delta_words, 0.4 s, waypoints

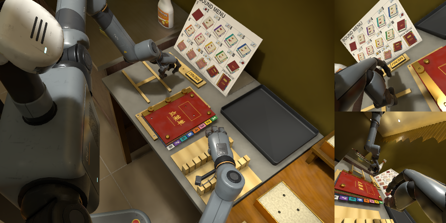R 147 890 557, -4 77 64, -5 -64 77, 12, tips 17 32 123, 25 61 125, 6 61 124, -14 61 121. L 1 951 945, -1 100 0, -73 0 -69, 15, tips 17 -24 108, 26 -68 109, 6 -44 74, -13 -40 67. Base. Camera 1042, -1 79 61, 100 1 0

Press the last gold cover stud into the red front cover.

R right 0 close 1t500500500i500501500m500499500r500499500 L right 3 down 28 away 142 ccw 2 open 1t499501500i500500500m500500500r500500500 B500500500
